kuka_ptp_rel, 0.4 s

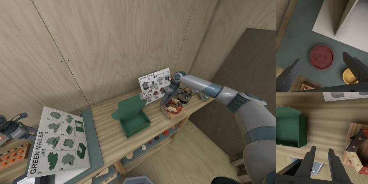R joints 66 47 -72 89 91 -83 20, 622 -272 182, -9 29 -95, 29 -91 -31, 34. L joints 63 81 -93 79 102 -52 -44, 494 672 93, 16 -13 -98, -59 -81 1, 112. Torso joints 901. Base. Camera 138 -7 773, 74 -8 -67, -10 -99 0

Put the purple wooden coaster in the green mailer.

R: PTP_REL {A1 -0.03, A2 0.15, A3 0.03, A4 0.24, A5 0.00, A6 0.05, A7 0.08}
L: PTP_REL {A1 -4.95, A2 -3.68, A3 -0.10, A4 -5.12, A5 2.83, A6 4.57, A7 -3.43}
